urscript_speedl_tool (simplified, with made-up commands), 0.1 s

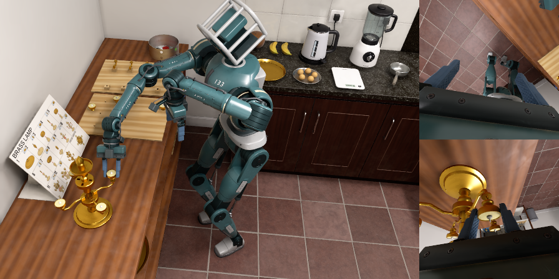R -354 1234 1088, 0 83 -55, 100 -1 -3, 40. L -87 964 1088, 0 100 0, -41 0 91, 110. Base. Camera 1407, 3 68 73, 100 -4 0

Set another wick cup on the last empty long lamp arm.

right: speedl(in_tool([0.021, -0.002, 0.025, 0.00, 0.00, 0.00]), a=5)
right: rq_move(184)
left: speedl(in_tool([0.000, 0.000, 0.000, 0.00, 0.00, 0.00]), a=5)
left: rq_move(0)
set_base([0.000, 0.000, 0.00])
